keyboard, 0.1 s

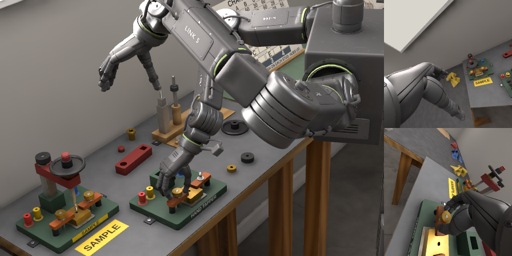R -102 943 1317, 0 100 0, -91 0 -42, 33, tips 13 16 105, 20 62 105, 5 62 105, -8 34 55, -18 33 50. L -152 539 1117, 0 100 0, 97 0 -26, 81, tips 13 10 103, 18 -89 104, 3 -90 105, -11 -90 102, -24 -88 86. Base. Camera 1010, -3 50 87, 100 7 0

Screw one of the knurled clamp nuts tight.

R> x5 thumb 0 3 0 index 0 -2 0 middle 0 -3 0
